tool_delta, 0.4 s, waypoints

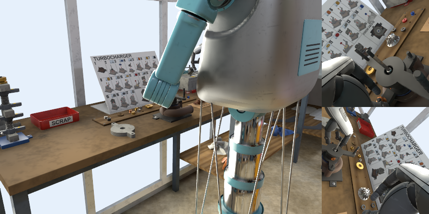R 191 204 1321, 0 100 0, -100 0 3, 11, tips 15 29 124, 15 65 125, 6 44 75. L 16 321 1130, 0 100 0, 40 0 -92, 9, tips 16 -30 125, 15 -64 126, 6 -43 74. Base. Camera 406, 0 30 95, 100 0 0

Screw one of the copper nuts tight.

R500500500500500500501t500501500i500499500m500500499 L497502502500499447499t498500500i500500500m500500500 B500500500
